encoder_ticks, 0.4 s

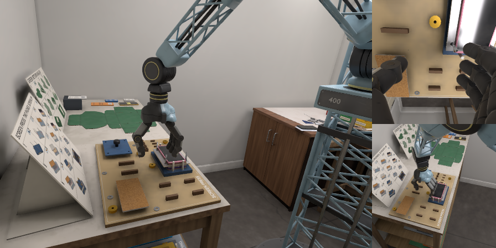R joints 11 59 -33 93 43 43 128, 651 -391 118, -2 1 -100, -98 22 3, 88, tips 0 -57 176, 30 54 178, 0 54 178, -30 54 178. Torso joints 714. Camera 1022 241 472, -58 -75 -32, -81 58 9
2168,2721,1671,3109,2540,2533,3505,88,0,-57,176,30,54,178,0,54,178,-30,54,178,714

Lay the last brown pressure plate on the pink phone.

2114,2793,1668,2990,2541,2579,3621,89,0,-57,176,30,55,178,0,55,178,-30,55,178,714
